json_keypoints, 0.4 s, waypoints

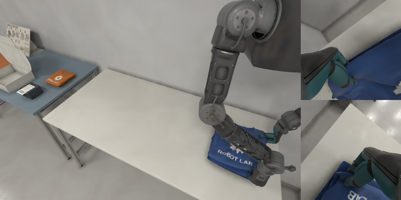R 186 54 861, -63 25 -74, 69 -25 -68, 4, tips 14 30 126, 22 49 125, 5 49 126, -13 49 122. L -37 148 859, -25 -69 -68, -25 -63 74, 3, tips 15 -31 125, 21 -50 126, 2 -49 126, -13 -47 122. Base. Camera 607 -462 1745, -72 -7 -69, -10 100 0
{"right": {"points": [261.7, 24.3, 948.9, 177.8, 56.9, 868.7, 194.4, 50.8, 852.4], "thumb": [14.3, 29.7, 125.6], "index": [21.5, 48.8, 125.2], "middle": [4.6, 48.7, 126.0], "ring": [-12.7, 48.7, 122.3]}, "left": {"points": [-6.2, 230.4, 940.7, -39.5, 140.2, 868.0, -33.7, 155.0, 850.8], "thumb": [14.6, -31.2, 125.1], "index": [21.1, -50.2, 125.6], "middle": [1.7, -49.0, 126.1], "ring": [-12.5, -47.3, 121.7]}, "base": [0.0, 0.0, 0.000]}

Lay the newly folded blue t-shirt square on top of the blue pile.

{"right": {"points": [267.2, 34.5, 943.4, 184.6, 66.6, 861.8, 198.5, 61.5, 848.3], "thumb": [20.2, 75.2, 103.6], "index": [18.2, 26.8, 113.8], "middle": [5.1, 35.7, 118.7], "ring": [-12.0, 47.1, 121.8]}, "left": {"points": [-2.5, 238.5, 937.3, -34.6, 151.1, 860.9, -29.5, 164.1, 846.5], "thumb": [19.9, -73.7, 104.1], "index": [18.3, -25.9, 112.8], "middle": [5.6, -35.8, 118.0], "ring": [-12.3, -47.3, 121.2]}}
